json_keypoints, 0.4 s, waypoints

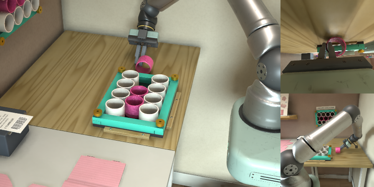R 492 -243 30, 0 75 -66, -100 0 0, 7. Camera 203 1015 747, 18 -81 -55, -97 -23 3
{"arm": {"points": [492.0, -333.6, 108.4, 505.4, -243.0, 29.6, 478.6, -243.0, 29.6]}}

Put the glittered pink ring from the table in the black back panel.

{"arm": {"points": [490.4, -332.4, 114.3, 506.3, -243.8, 33.7, 478.9, -243.1, 33.8]}}
